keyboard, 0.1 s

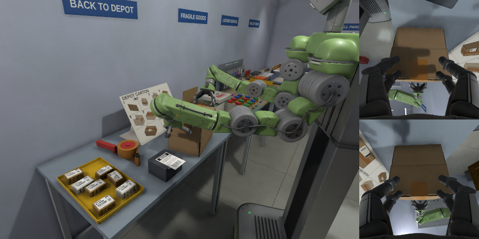R 160 434 1186, -29 70 -65, 91 -1 -41, 79, tips 18 -48 147, 18 48 147, -18 48 147, -18 -48 147. L 17 441 866, 29 71 64, -91 1 41, 80, tips 19 48 147, 18 -48 147, -18 -47 147, -18 48 147. Base. Camera 614, 1 41 91, 100 -3 0

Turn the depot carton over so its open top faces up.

R> a2 f8 s4 L> d2 f8 w4
